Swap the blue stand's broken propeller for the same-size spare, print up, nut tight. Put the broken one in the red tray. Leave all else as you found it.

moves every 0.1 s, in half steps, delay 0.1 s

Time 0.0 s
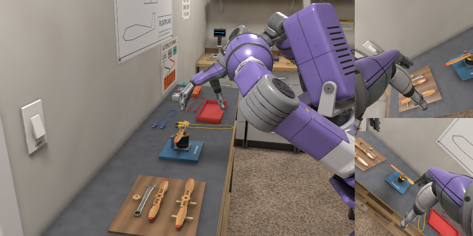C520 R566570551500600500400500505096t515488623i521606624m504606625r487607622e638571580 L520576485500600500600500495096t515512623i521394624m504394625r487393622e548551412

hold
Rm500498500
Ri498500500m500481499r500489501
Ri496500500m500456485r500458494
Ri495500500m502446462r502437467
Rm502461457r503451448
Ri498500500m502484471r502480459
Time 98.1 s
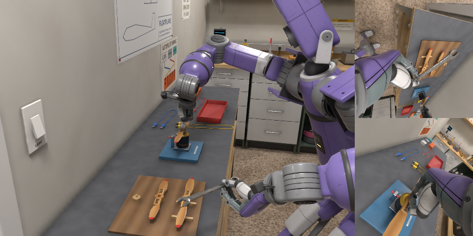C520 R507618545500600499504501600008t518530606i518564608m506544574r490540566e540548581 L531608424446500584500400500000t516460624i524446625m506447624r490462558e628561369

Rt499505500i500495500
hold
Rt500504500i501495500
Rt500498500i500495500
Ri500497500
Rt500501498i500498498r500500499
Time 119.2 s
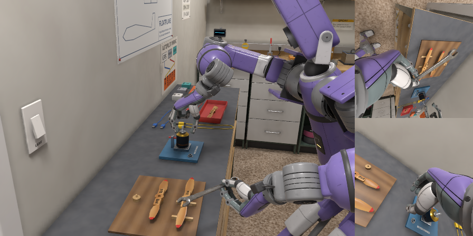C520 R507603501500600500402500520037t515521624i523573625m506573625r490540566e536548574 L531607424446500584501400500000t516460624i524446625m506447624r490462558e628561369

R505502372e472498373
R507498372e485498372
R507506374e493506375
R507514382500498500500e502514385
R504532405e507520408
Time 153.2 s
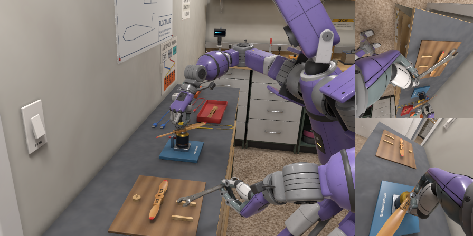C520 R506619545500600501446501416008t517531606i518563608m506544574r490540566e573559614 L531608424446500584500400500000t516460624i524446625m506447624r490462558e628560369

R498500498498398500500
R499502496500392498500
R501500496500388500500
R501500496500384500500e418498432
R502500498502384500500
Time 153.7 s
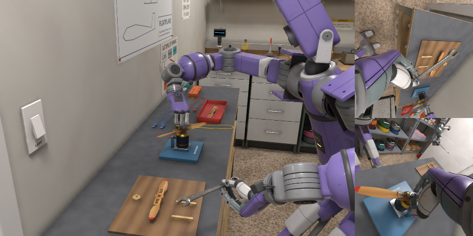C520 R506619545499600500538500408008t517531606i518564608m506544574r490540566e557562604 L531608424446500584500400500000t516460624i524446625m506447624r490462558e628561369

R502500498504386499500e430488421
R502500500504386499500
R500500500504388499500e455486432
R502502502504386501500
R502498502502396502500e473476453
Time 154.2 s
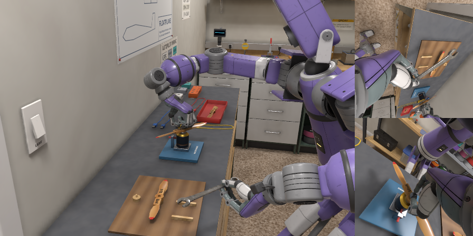C520 R506619544500600499599500487008t517531606i518564608m506544574r490540566e540560586 L531608424446500584500400500000t516460624i524446625m506447624r490462558e628561369

R500498502502408502500e484466465
R500498502504430501500e490466473
R500500502504452501500e497472484
R500500502502476500500
hold
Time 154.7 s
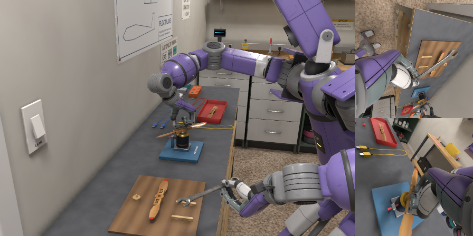C520 R506619544500600500587500550008t517531606i518564608m506544574r490540566e536554577 L531608424446500584500400500000t516460624i524446625m506447624r490462558e628561369

hold
hold
Rt501505500i501495500
hold
Rt500504500i500495500
Rt500498500i500498499
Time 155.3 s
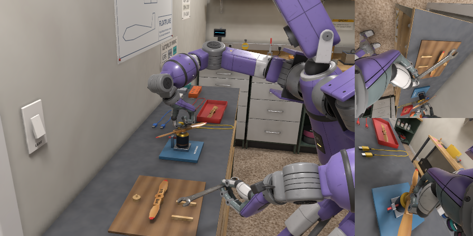C520 R507618544500600501586500551003t517534607i518561609m506544574r490540566e536553577 L531608424446500584500400500000t516460624i524446625m506447624r490462558e628561369

Rt500501498i501495497m500500499r500500499
Rt501505496i502493495m500500497r500500497
R500500500500502500500t501506497i502492495
R500500500500506500500t501506497i502491495m500500497r500500497
R500500500500520500500t500506498m500500497r500500497
R500500500500538500500m500500497
R500500498498560500500m500500497r500500497e505506513
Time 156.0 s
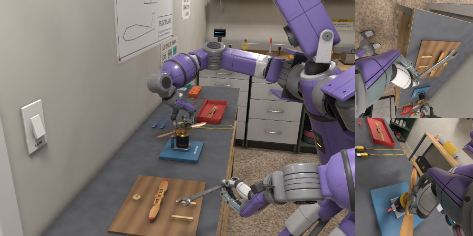C520 R507619544500600501591500542003t518534605i519561608m507544569r490540561e536554577 L531608424446500584500400500000t516460624i524446625m506447624r490462558e628561369

R498500498498580502500m500500497
R498500498500596502500m500500497r500501497e518506535
R496500499500608500500
R496500501498612500500t501506497m500500497r500501498e540506563
R496500501498614500500
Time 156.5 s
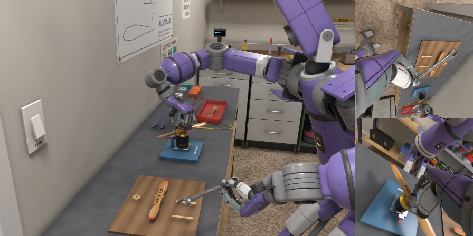C520 R506619544500600501592501461003t518534606i519561608m507544565r490541557e540556585 L531608424446500584500400500000t516460624i524446625m506447624r490462558e628561369

R496500501498614500500e561498573
R495500503498614502500m500501499r500502499
R497500503498616502500
R499502504498612500500
R499502504498608500500e575500553 Le500500502
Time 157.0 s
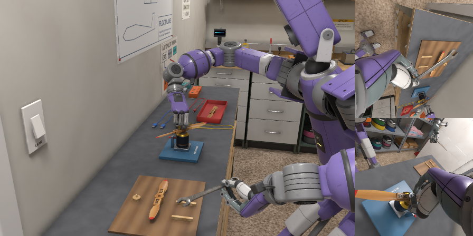C520 R505619544500600501512501401002t518534605i519559607m507545562r490543556e558556604 L531608424446500584500400500000t516460624i524446625m506447624r490462558e628560369

R499502504498598502500
R500502502498586502500
R500502502498582500500
R500502502498580500500e526518515
R500502502500578500500e514524507 Le502504498
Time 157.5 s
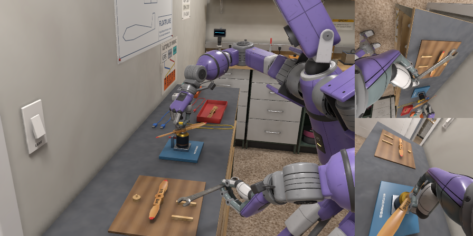C520 R505619545500600501433500426002t518535605i519559607m507545562r490543556e573557613 L531608424446500584500400500000t516460624i524446625m506447624r490462558e628560369

R502502502500582500500
R500502502500588500500
R500502500500594500500
R500502500500602500500
R500502500500612500500
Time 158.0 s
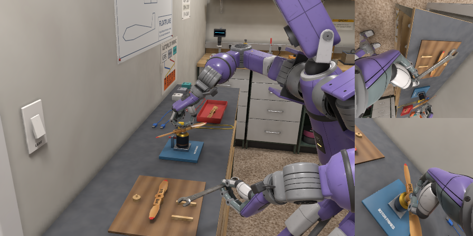C520 R506619546500600500400500496002t518534605i519558607m507545562r490543556e571559612 L531607424446500584500400500000t516460624i524446625m506447624r490462558e628561369

R500502500500614500500
R500502500502616500500e404484416
R500502500502618500500
R502502498502614498500e426470412
R502504498502602498500e445450418 Le500504500
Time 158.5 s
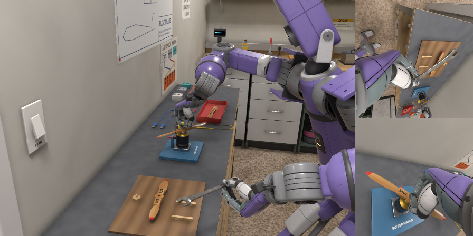C520 R507619545499600499446500584002t517534606i519558607m507545562r490543556e548556595 L531608424446500584500400500000t516460624i524446625m506447624r490462558e628561369

R500502500502586498500e463456434 Le500504500
R500502500502564498500e478472454
R500502500502542498500e491488475 Le498492500
R498502500502518498500e492494483
R498502500502506498500
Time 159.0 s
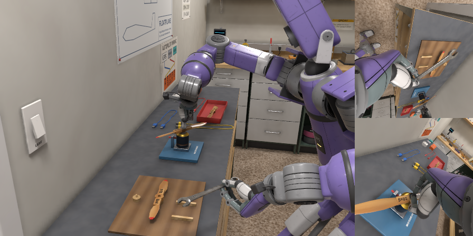C520 R507619545499600500503500600002t517534606i519558607m507545562r490543556e540548582 L531608424446500584500400500000t516460624i524446625m506447624r490462558e628561369

hold
hold
R500502502500494498500t501504498i500496498
R500502500500484498500t500501500i500499500
R500502500502466498500t500499500i500501500
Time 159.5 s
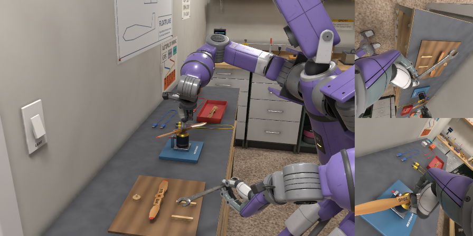C520 R507619545498600500501500600002t517534605i519558607m507545562r490543556e540547581 L531608424446500584500400500000t516460624i524446625m506447624r490462558e628561369

R500502502502446498500t500498500i500502500
R500502502500426498500t500497501i500503500e526492537
R498500502500412498500t500497501
R498500502500398498500t500498500e553498566
R500500502500390500500e569526583
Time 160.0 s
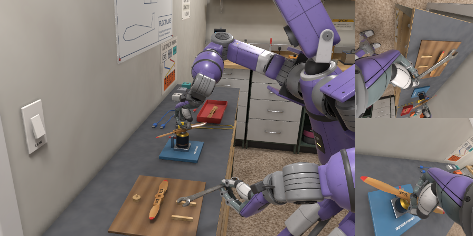C520 R506619545500600500443500582007t517531606i519561607m507545562r490543556e545546589 L531608424446500584500400500000t516460624i524446625m506447624r490462558e628560369

R500500502500386500500
R498500502500386500500i499501500m500499504r500498504e595552590
R498498502500388500500m500499507r500498506
R498500502500396500500i499501500m500498507r500498506
R498500500498402500500t500500501m500500506r500499505
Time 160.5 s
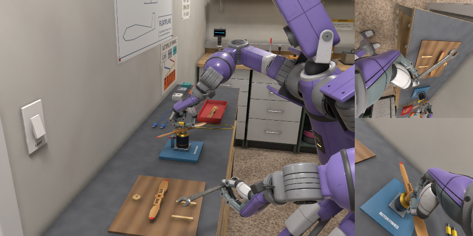C520 R506619545500600501400501493008t517530606i518562607m507544568r490541560e566555610 L531608424446500584500400500000t516460624i524446625m506447624r490462558e628561369

R498500500498414500500m500500504r500499504
R496500501498418498500
R496500501498420498500r500500501
R496500501498420500500m500500501
R498498498500418500500e470508486 Le500500498
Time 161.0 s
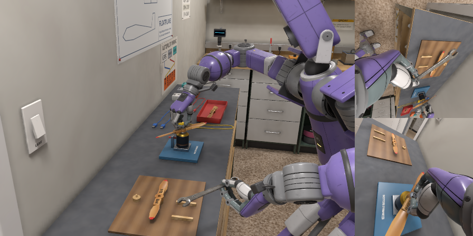C520 R506619545500600501435501424008t517530607i518563607m507543573r490540565e574559614 L531608424446500584500400500000t516460624i524446625m506447624r490462558e628561369

R500500498500410500500
R499502496500402498500r500500501
R499500496500394498500m500500501
R499500496500390500500i500500501
R500500498500386500500
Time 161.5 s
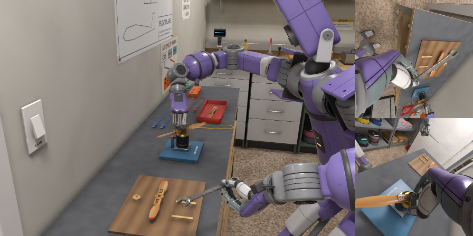C520 R505619545500600500516500401008t517530607i518563607m507543574r490540566e562560607 L531608424446500584500400500000t516460624i524446625m506447624r490462558e628561369

R502500498502384500500
R502502498502384500500e428492422
R502500498502386500500
R502498500504384501500e450486429
R502500502504388501500
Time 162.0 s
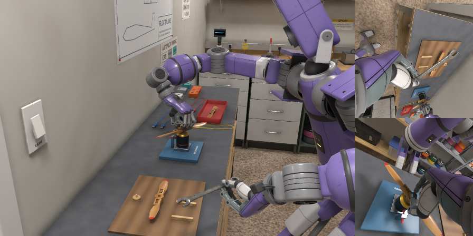C520 R506619544500600499593500464008t517530607i518563608m507543574r490540566e543561589 L531608424446500584500400500000t516460624i524446625m506447624r490462558e628561369

R500500502504394501500e473480451
R500500502504404501500e481472461
R500498502504428501500
R500498502502450500500e495486487
R500500502502474500500
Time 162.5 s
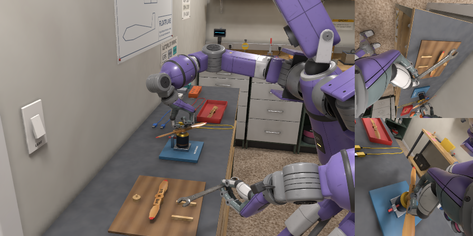C520 R506619544500600500589500545008t517530607i518563608m507543574r490540566e536556578 L531608424446500584500400500000t516460624i524446625m506447624r490462558e628561369

hold
R500500500
hold
Rt500502500i500497500
Rt500505500i500495500
Ri500494500
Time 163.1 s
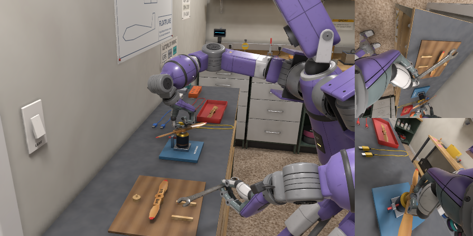C520 R506619544500600501586500551007t517531607i518563608m507543574r490540566e536555577 L531608424446500584500400500000t516460624i524446625m506447624r490462558e628561369

Ri501494500
R500502500t500497499i500499499
Rt501500498i501497498m500501499r500500499
Rt501504497i501495496m500500497r500500497
Rt501507497i502493496m500500497
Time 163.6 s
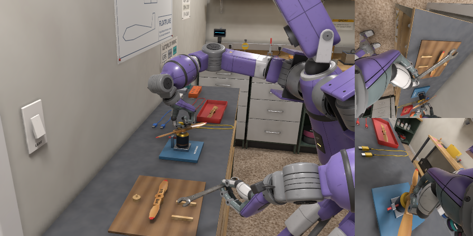C520 R507619544500600501586500551003t518533606i518559608m507544573r490540565e536555578 L531608424446500584500400500000t516460624i524446625m506447624r490462558e628561369

Ri501493496m500500497r500500497
R500500500498504500500t500503499i501494498m500500497r500500497
R500500500498510500500t500501500i500496499m500500497
R500500500500526500500m500500497r500500497
R500502498500544500500t500502499i500496498m500500497
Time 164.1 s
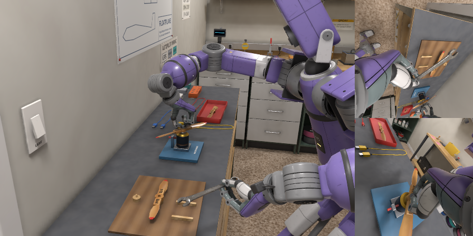C520 R507619544499600500589500546002t518534606i518558608m507543568r490540561e536555578 L531608424446500584500400500000t516460624i524446625m506447624r490462558e628561369

R500502498500568500500r500501498e507502515
R498502498500588500500t500503499i501495498m500501498
R498502498500604500500i501495497m500501498r500501499
R496502501498610500500t500504498i501494497m500501498r500501498e535510558
R496502501498612500500t500505498i501493497
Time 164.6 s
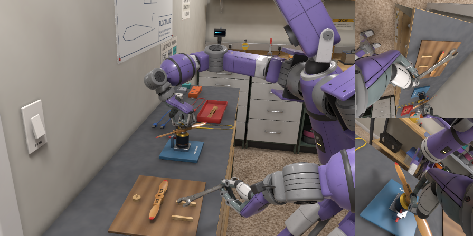C520 R506619544500600501596501473002t518534606i518558608m507544564r490541558e539557584 L531608424446500584500400500000t516460624i524446625m506447624r490462558e628561369

R496502501498612500500t500506497i501492496r500501499e556502572
R497502503498616500500i502492496m500500499r500501499
R497502503500614502500
R497502505500614502500e578502567
R497502505498614500500
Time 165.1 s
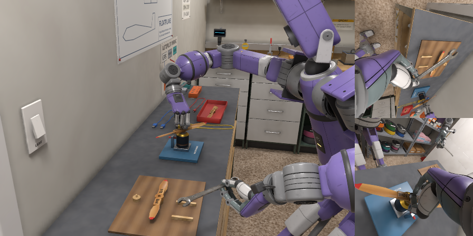C520 R505619544500600502525502403002t518534605i519558608m507545563r490543556e555558602 L531608424446500584500400500000t516460624i524446625m506447624r490462558e628561369

R499502504496604501500
R499502504498590502500
R499502504500586502500e546498525 Le500500502
R501502504498582502500
R500502502498580500500
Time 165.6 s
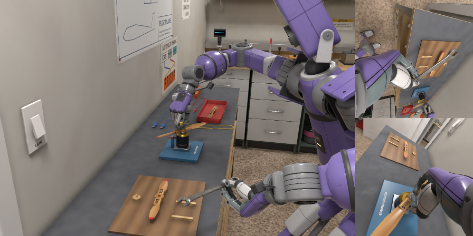C520 R505619545500600501440501420002t518534605i519558608m507545563r490543556e572559613 L531608424446500584500400500000t516460624i524446625m506447624r490462558e628561369

R500502502500580500500e505512503 Le500500498
R500502502500584500500
R500502502498588500500
R500502502500596500500
R500502502500608500500e423478455
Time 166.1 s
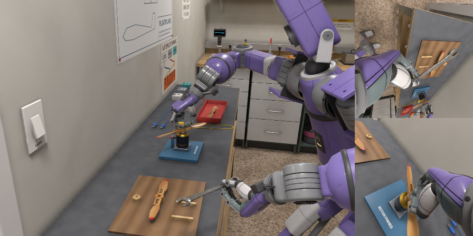C520 R506619545500600500401500484002t518534605i519558608m507545563r490543556e572560613 L531608424446500584500400500000t516460624i524446625m506447624r490462558e628561369

R500502502500614500500
R500502502500614500500e406476424
R500502500500616500500
R502502500502618500500e417488412
R502504498502610498500e435474418
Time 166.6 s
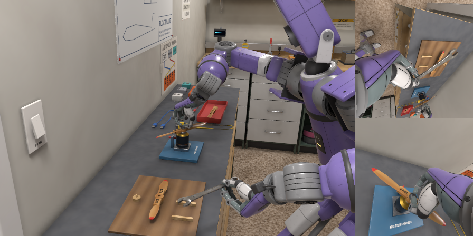C520 R507619545499600499436500577002t517534606i519558608m507545563r490543556e551555598 L531607424446500584500400500000t516460624i524446625m506447624r490462558e628561369

R500504500502596498500e453458426 Le500498500
R500502500502576498500t502506497e472462445
R500502500502556498500e481476459
R500502500500532498500
hold
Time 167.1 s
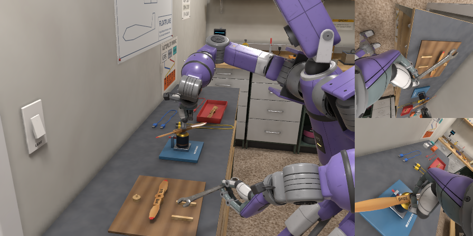C520 R507619545499600500501500600002t518534606i519558608m507545563r490543556e540548582 L531608424446500584500400500000t516460624i524446625m506447624r490462558e628561369

hold
hold
R500500500500500500500
hold
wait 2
R498502500500494498500t501505498i500494496
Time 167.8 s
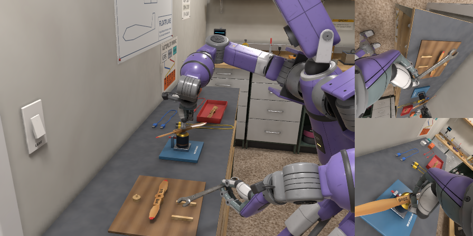C520 R507619545498600500504500600002t518534606i519558608m507545563r490543556e539548581 L531608424446500584500400500000t516460624i524446625m506447624r490462558e628561369

R498502500500484498500t500502499i500498499
R498502500500466498500t500499500i501500500
R498502500502448498500t500498500i500501500
R498502502500426500500t500497501i500502500
R500502502500410500500t500497501i500503500e541490557
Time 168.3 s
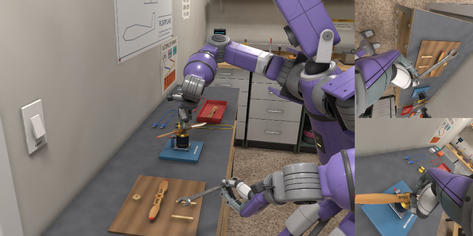C520 R507619545500600500480500598004t518533605i519559608m507545563r490543556e541547584 L531608424446500584500400500000t516460624i524446625m506447624r490462558e628561369

R500500502500398500500t500497501i500503500
R500500502500392500500t500498499i500503500
R498502502500388500500t500500499i500503500m500499502r500499502
R498500502500388500500t500501500i499501500m500499506r500499505
R498500502500394500500m500498507r500497506
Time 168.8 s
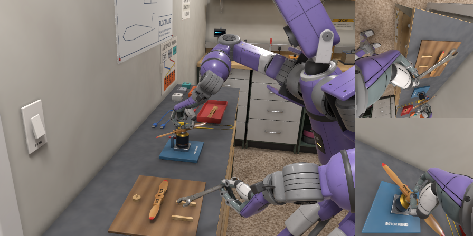C520 R506619545500600501409500541009t518529606i519563608m507544563r490543556e557550602 L531608424446500584500400500000t516460624i524446625m506447624r490462558e628561369

R498500500498398500500m500500506r500498506
R498500500498408498500m499500505r500499505
R496500501498414498500
R496498501498418500500m500500503
R496498501498418500500r500500501
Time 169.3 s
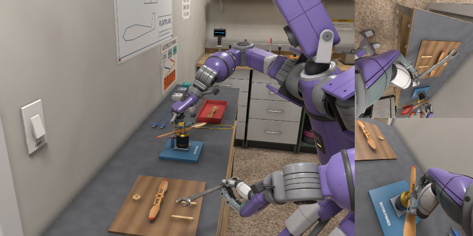C520 R506619545501600501411501455008t518530606i518563608m506543573r490540565e574558614 L531608424446500584500400500000t516460624i524446625m506447624r490462558e628561369

R498500500498420500500
R498500498500418498500
R498500498500412500500
R497500497500408500500e444492467
R500500498500400500500
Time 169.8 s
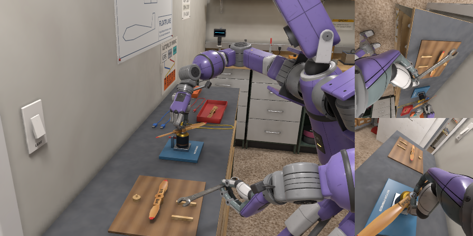C520 R506619545500600501467501406008t518531606i518564608m506543574r490540566e569558611 L531608424446500584500400500000t516460624i524446625m506447624r490462558e628561369

R500500498500392500500
R501500496500388498500e418494432
R501500496502386498500
R502500498502386500500
R502502500502386500500e438496423
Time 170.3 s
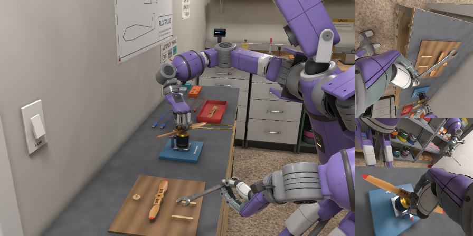C520 R505619544500600500560500420008t518531606i518564608m506543574r490540566e550556597 L531608424446500584500400500000t516460624i524446625m506447624r490462558e628561369

R502500500502384500500
R502500500502388502500e462488439
R502500500502392502500
R500500502504402501500
R500500502504424501500e491488477
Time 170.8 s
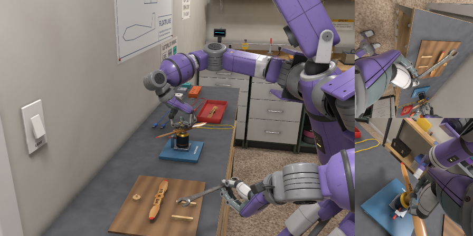C520 R506619544500600499599500510008t518531606i518564608m506543574r490540566e538555580 L531608424446500584500400500000t516460624i524446625m506447624r490462558e628561369

R500500502502444502500
R500500502500470502500
R500500500500488500500
hold
hold
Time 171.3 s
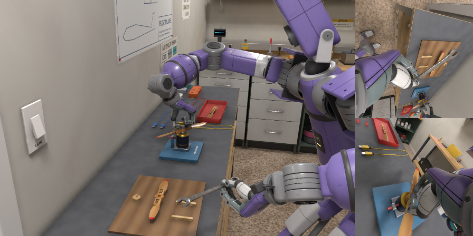C520 R506619544500600500586500551008t518531606i518564608m506543574r490540566e536554577 L531608424446500584500400500000t516460624i524446625m506447624r490462558e628561369

Rt500501500i500498500
Rt499505500i500495500
Ri500495500
R502502500i501495500
Rt500498500i500499499
R500502500t501500498i501497498m500500499r500500499
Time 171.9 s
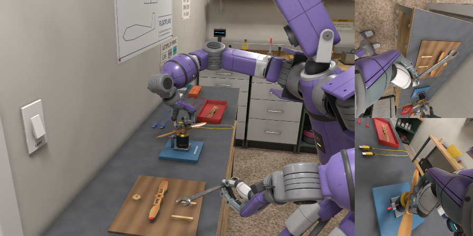C520 R507619544500600500586500551002t517534607i518559608m506543574r490540566e536554577 L531608424446500584500400500000t516460624i524446625m506447624r490462558e628561369

Rt501504497i501495497m500500497r500500497
Rt501507497i501493497
Rt501505498m500500497r500500497
R500500500500504500500t501507498i501492497m500500497r500500497
R500500500500508500500m500500497
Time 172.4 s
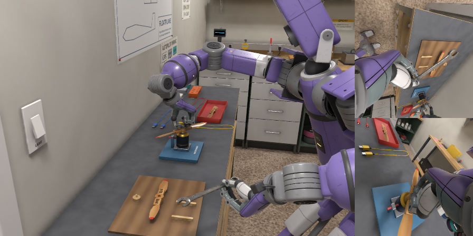C520 R507619544500600500586500551002t518534605i518558608m507543571r490540563e536554577 L531608424446500584500400500000t516460624i524446625m506447624r490462558e628561369

R500502500500524500500m500500497r500500497
R500502500500542500500t501507497m500500497
R500502498500564500500m500500497r500501497e507504515
R498502498500584500500
R498502498500600500500m500500497r500501498e521508538
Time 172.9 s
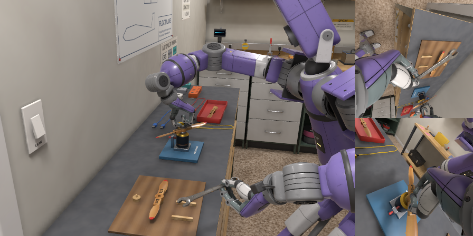C520 R507619544500600500597500523002t518534606i518558608m507543566r490540558e537555579 L531608424446500584500400500000t516460624i524446625m506447624r490462558e628561369

R496502499500610500500
R496502501500614500500e543506564
R496502501498612502500m500502499r500502499
R497502503498614502500e566498576
R495502503498616500500
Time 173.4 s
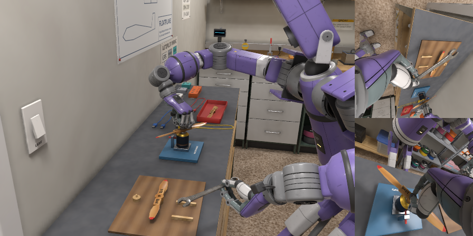C520 R506619544499600501573501432002t518534606i518558608m507544563r490542556e546557593 L531608424446500584500400500000t516460624i524446625m506447624r490462558e628561369

R495502503498616500500
R497502505498616500500
R499502504498608502500e577500551 Le500500502
R499502504498594502500
R499502504498586502500
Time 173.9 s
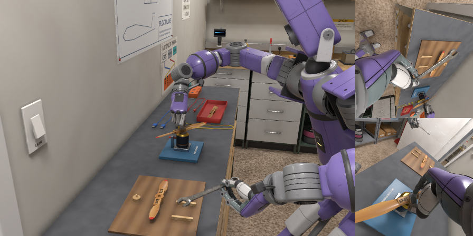C520 R505619545500600501478501402002t518534606i518558608m507545563r490543556e566557610 L531608424446500584501400500000t516460624i524446625m506447624r490462558e628561369

R499502504498582500500
R500502502498580500500e524518515
R500502502500580500500
R501502504500582500500
R501502504500588500500
